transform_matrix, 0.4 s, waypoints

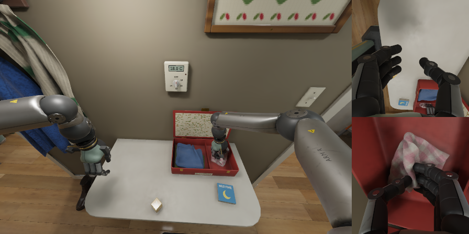R 590 -265 32, 0 -26 -97, 1 97 -26, 1, tips 0 -6 138, 23 14 144, 0 13 144, -23 12 143. L 386 328 224, 0 0 -100, 100 0 0, 34, tips 0 26 145, 23 -25 147, 0 -25 147, -23 -25 146. Base. Camera 141 5 715, 77 4 -64, 5 -100 0
right matrix: -1.000 0.010 0.000 0.590 0.010 0.965 -0.262 -0.265 -0.003 -0.262 -0.965 0.032; gripper: 0.001; thumb: 0.000 -0.006 0.138; index: 0.023 0.014 0.144; middle: 0.000 0.013 0.144; ring: -0.023 0.012 0.143
left matrix: -0.002 1.000 0.000 0.386 1.000 0.002 0.003 0.328 0.003 0.000 -1.000 0.224; gripper: 0.034; thumb: 0.000 0.026 0.145; index: 0.023 -0.025 0.147; middle: 0.000 -0.025 0.147; ring: -0.023 -0.025 0.146
base: 0.000 0.000 0.000

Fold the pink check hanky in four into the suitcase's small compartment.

right matrix: -1.000 0.010 0.001 0.591 0.010 0.965 -0.262 -0.266 -0.003 -0.262 -0.965 0.031; gripper: 0.000; thumb: 0.000 0.008 0.132; index: 0.023 0.003 0.141; middle: 0.000 0.001 0.141; ring: -0.023 0.002 0.141
left index: 0.023 -0.024 0.147; middle: 0.000 -0.024 0.146
